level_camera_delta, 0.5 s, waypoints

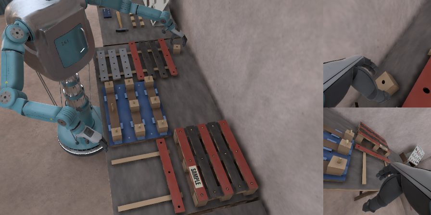R -258 1098 636, 0 100 0, 94 0 -35, 82, tips 15 -2 125, 21 95 126, 4 95 126. L 172 1174 1531, 0 100 0, -100 0 5, 70, tips 15 -4 124, 21 -89 126, 4 -89 126. Base. Camera 1245, 4 78 63, 100 -5 0

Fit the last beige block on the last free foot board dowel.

R500500500500500500501t500500500i500500500m500500500 L500526499500499500483t500490500i500510500m501510500 B500500500
